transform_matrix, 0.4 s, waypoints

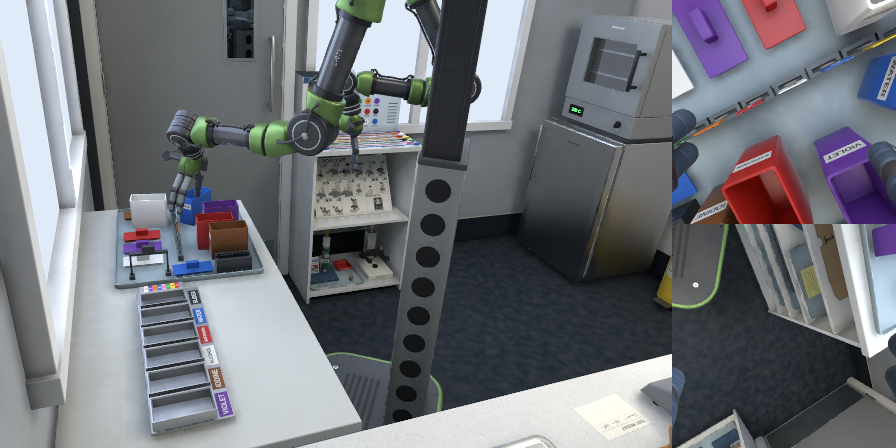R 227 -175 214, 35 18 -92, 87 30 39, 126, tips 0 -75 146, 12 74 147, -12 74 147. L 562 131 131, 17 3 -99, 3 -100 -3, 111, tips 0 64 146, 12 -63 147, -12 -63 147. Base. Camera -152 1401 746, 20 -88 -43, -97 -25 7
right matrix: -0.351 0.869 0.349 0.227 0.935 0.305 0.181 -0.175 0.051 0.390 -0.920 0.214; gripper: 0.126; thumb: 0.000 -0.075 0.146; index: 0.012 0.074 0.147; middle: -0.012 0.074 0.147
left matrix: 0.985 0.032 0.167 0.562 0.027 -0.999 0.033 0.131 0.168 -0.028 -0.985 0.131; gripper: 0.111; thumb: 0.000 0.064 0.146; index: 0.012 -0.063 0.147; middle: -0.012 -0.063 0.147
base: 0.000 0.000 0.000

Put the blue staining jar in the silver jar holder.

right matrix: -0.351 0.869 0.350 0.225 0.935 0.305 0.180 -0.176 0.050 0.390 -0.919 0.214
left matrix: 0.985 0.032 0.169 0.560 0.027 -0.999 0.032 0.130 0.170 -0.027 -0.985 0.132; index: 0.012 -0.064 0.147; middle: -0.012 -0.064 0.147
base: 0.029 -0.038 -0.153
